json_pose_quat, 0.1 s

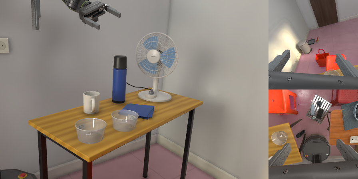R 600 4 420, 0 0 -100, 0 -100 0, 110. L 375 439 445, 92 22 -33, 6 -90 -44, 110. Camera 1199 -149 436, -71 65 -27, 66 75 6
{"right": {"position": [0.600, 0.004, 0.420], "rotation": [0.000, 1.000, -0.001, -0.001], "gripper": 0.110}, "left": {"position": [0.375, 0.439, 0.445], "rotation": [0.203, -0.811, 0.098, -0.540], "gripper": 0.110}}

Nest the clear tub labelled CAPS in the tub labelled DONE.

{"left": {"position": [0.374, 0.439, 0.445]}}
